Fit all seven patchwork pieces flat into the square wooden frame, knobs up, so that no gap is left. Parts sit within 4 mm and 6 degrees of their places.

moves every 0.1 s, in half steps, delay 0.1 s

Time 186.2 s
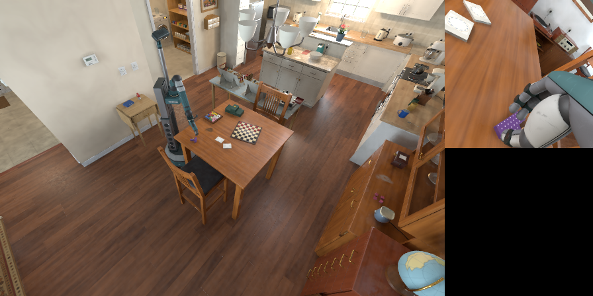C550 R428871612500600500544500410024t515527624i524567625m507566625e385755692

R478518462500506500500
R488508481
hold
hold
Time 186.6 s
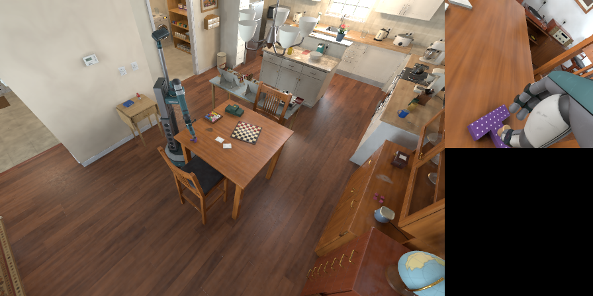C550 R424874603500600500540500408024t515527624i524567625m507566625e383760686

hold
R497510507t500502500i500497500m500498500
R494518513t500504499i499500500
R495524510t500502500i500498500
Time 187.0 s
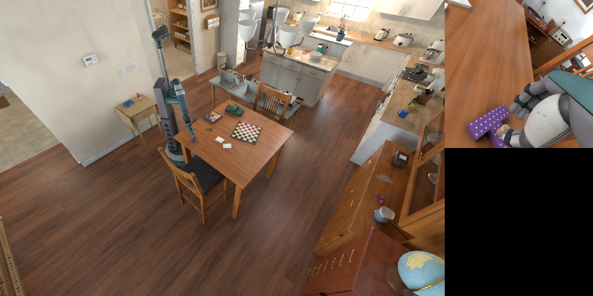C550 R423875604500600500540500408024t515527624i524566625m507566625e383760686

R498524504t500503500i499500500
R500516500t500500501i500499500
Rt500502500m500498500
Rt500499500m500499500
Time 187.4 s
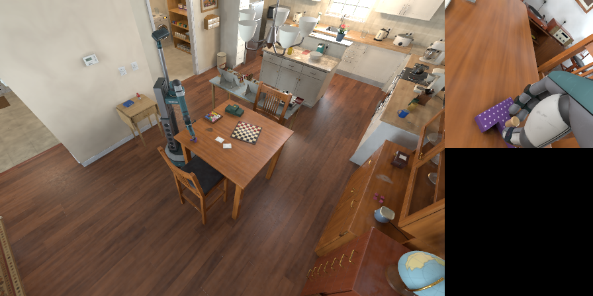C550 R423879605500600500540500408019t515530624i523565625m507565625e384762685

Rt500505500i500497500m500495500
Rt500504500
Ri500497500m500495500
Rt500504500i500497500m500495500
